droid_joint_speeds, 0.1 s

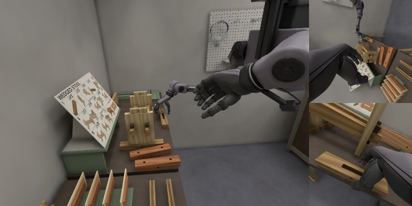R joints 0 33 105 36 -62 20, 496 -396 850, 3 26 -97, 99 -13 0, 65, tips 15 6 124, 24 87 126, 5 87 125, -14 88 122, -36 86 110. L joints 40 45 117 97 -94 -78, 525 277 1204, 67 -25 -70, 35 94 0, 46, tips 15 -16 124, 23 -77 125, 5 -77 125, -14 -78 122, -35 -78 109. Torso joints 624. Base. Camera 734 663 1416, -15 -90 -40, -98 19 -5

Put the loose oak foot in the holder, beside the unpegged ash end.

[0.01, -0.17, -0.15, -0.10, 0.09, -0.13, 0.32, 0.000, 0.000, 0.000, 0.000, 0.000, 0.000, 0.000, 0.000, 0.000, 0.000, 0.000, 0.000, 0.000, 0.000, 0.000, 0.00, 0.01, 0.00, 0.01, 0.00, 0.00, 0.52, 0.000, 0.000, 0.000, 0.000, 0.000, 0.000, 0.000, 0.000, 0.000, 0.000, 0.000, 0.000, 0.000, 0.000, 0.000, 0.000, 0.000, 0.000, 0.00]
